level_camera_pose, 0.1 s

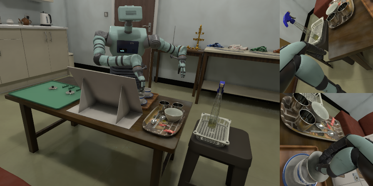R 31 384 1069, 0 100 0, 36 0 -93, 8, tips 13 28 105, 18 47 105, 4 49 105. L 345 332 1325, 0 100 0, -10 0 100, 81, tips 13 11 103, 18 -89 104, 3 -89 105. Base. Camera 497, 2 36 93, 100 -6 0
R508596517500600500536500407008t500500500i500500500m500500500 L586583581500600500490500600081t500500500i500500500m500500500 B500500500

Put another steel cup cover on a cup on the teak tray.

R508597518499600500536500407000t499511497i500496499m500492497 Lt500499500i500501500
